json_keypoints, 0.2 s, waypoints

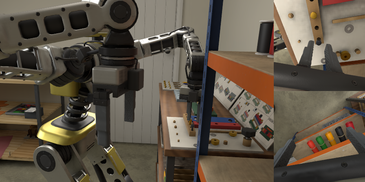R 292 -392 220, 0 0 -100, 0 100 0, 110. L 392 102 80, 0 0 -100, 99 -12 0, 24. Base. Camera 464 -788 399, -31 92 -24, 94 33 2
{"right": {"points": [291.6, -391.5, 340.3, 291.6, -456.6, 220.3, 291.6, -326.6, 220.2]}, "left": {"points": [391.6, 102.0, 200.2, 413.7, 99.6, 80.2, 369.6, 105.1, 80.2]}, "base": [0.0, 0.0, 0.000]}

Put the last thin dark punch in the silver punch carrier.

{"right": {"points": [291.3, -391.5, 340.5, 291.3, -456.5, 220.5, 291.3, -326.5, 220.5]}, "left": {"points": [391.6, 102.6, 182.2, 413.6, 99.4, 62.2, 369.6, 105.3, 62.2]}, "base": [-0.1, 0.0, 0.000]}
